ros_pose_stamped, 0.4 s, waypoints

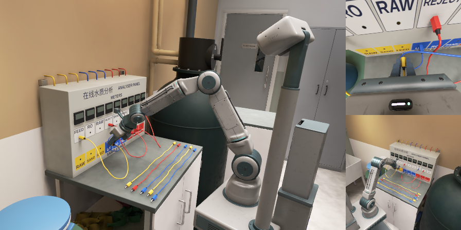R 660 237 127, 62 14 -77, 23 -97 0, 14. Base. Camera -225 942 605, 57 -77 -28, -79 -61 7
pose: {position: {x: 0.6595, y: 0.2375, z: 0.1267}, orientation: {x: -0.934, y: -0.111, z: -0.337, w: 0.037}}
gripper: {position: 0.0138}
base: {forward: 0.0000, left: 0.0000, turn_left: 0.000}

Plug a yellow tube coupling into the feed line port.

pose: {position: {x: 0.6719, y: 0.2405, z: 0.0874}, orientation: {x: -0.932, y: -0.127, z: -0.337, w: 0.042}}
gripper: {position: 0.0000}
base: {forward: -0.0001, left: 0.0000, turn_left: 0.000}
